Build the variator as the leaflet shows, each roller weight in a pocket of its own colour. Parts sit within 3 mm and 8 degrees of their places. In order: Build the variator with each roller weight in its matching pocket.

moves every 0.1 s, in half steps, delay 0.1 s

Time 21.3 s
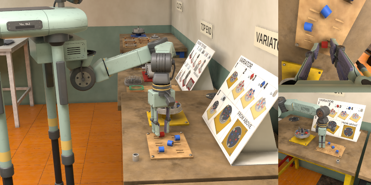C517 R519627554500600500407500462030e522571644

hold
hold
hold
hold
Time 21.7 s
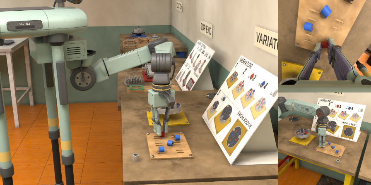C517 R519627554500600500407500462017e522571644

hold
R500500500500500500496
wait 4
R500490500
R500480500
R500468500
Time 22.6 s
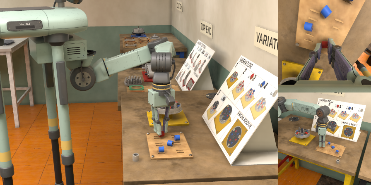C517 R519625554500600500407500462017e522570644

R501460502500498500500
R505450517500484500500
R511442536500466500500
R517440559500442500500
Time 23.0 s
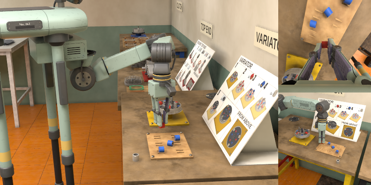C517 R519617556500600500410500456017e520566645

R523442577501422502500e477478569
R526452590501410502500e477492578
R530464595501410502500e468488582
R530472602502408501500e455474588
